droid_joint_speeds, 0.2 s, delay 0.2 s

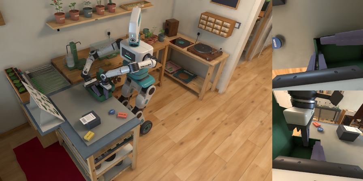R joints 69 28 -83 69 -46 51 -78, 539 41 83, -3 88 -47, 100 3 0, 0. L joints 108 13 -126 88 -69 62 65, 480 74 45, 0 2 -100, 2 -100 -2, 9. Torso joints 337. Base. Camera 1265 1284 1307, -54 -55 -63, -74 67 5

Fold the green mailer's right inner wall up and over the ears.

[0.00, 0.00, 0.00, -0.01, 0.00, 0.01, 0.00, 1.00, -0.07, -0.05, -0.03, -0.07, -0.03, -0.01, -0.01, 0.95, 0.000, 0.000, 0.000, 0.00]
